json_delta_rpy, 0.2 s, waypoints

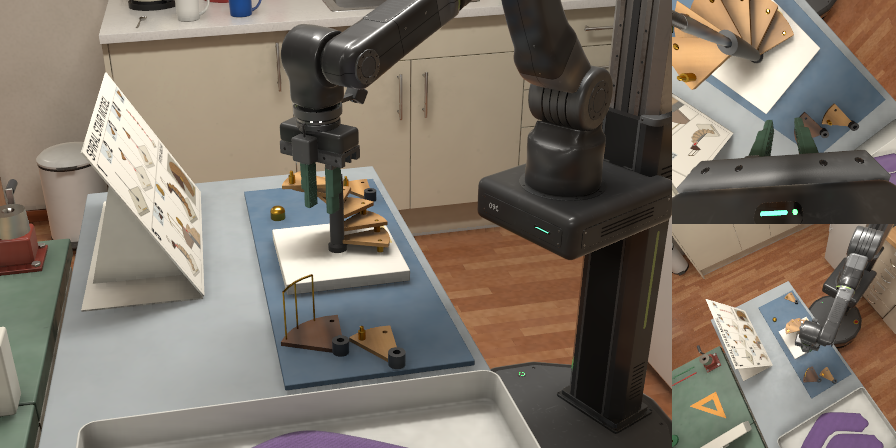R 655 58 1033, 0 -1 -100, -35 94 0, 30. Base. Camera 1287 1058 1572, -49 -75 -44, -83 56 -3

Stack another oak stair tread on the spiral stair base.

{"arm": {"position": {"x": 9.6, "y": 46.1, "z": -25.8}, "rotation": {"roll": 0.0, "pitch": -0.4, "yaw": -9.0}}, "base": {"forward": -0.1, "left": -0.2, "turn_left": 0.0}}
